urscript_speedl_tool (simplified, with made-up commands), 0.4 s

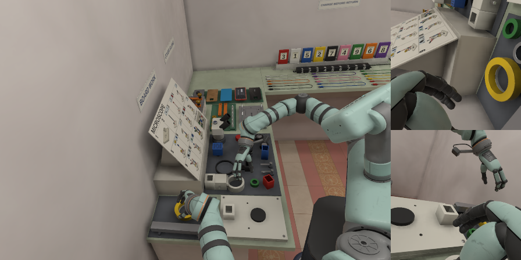R 112 787 675, 13 88 -46, -73 -23 -64, 67, tips 12 0 105, 18 79 106, 3 79 105. L -142 741 504, -61 79 4, 1 6 -100, 45, tips 12 -10 104, 18 -68 106, 3 -68 105. Base. Camera 1681, -8 62 78, 99 12 0

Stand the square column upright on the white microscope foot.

right: speedl(in_tool([0.000, 0.000, 0.000, 0.00, 0.00, 0.00]), a=5)
right: rq_move(43)
right: set_thumb([0.000, 0.000, 0.000])
right: set_index([0.000, 0.000, 0.000])
right: set_middle([0.000, 0.000, 0.000])
left: speedl(in_tool([0.088, 0.030, 0.145, 0.14, -0.38, 0.35]), a=5)
left: rq_move(113)
left: set_thumb([0.000, 0.000, 0.000])
left: set_index([0.000, 0.000, 0.000])
left: set_middle([0.000, 0.000, 0.000])
set_base([0.000, 0.000, 0.000])
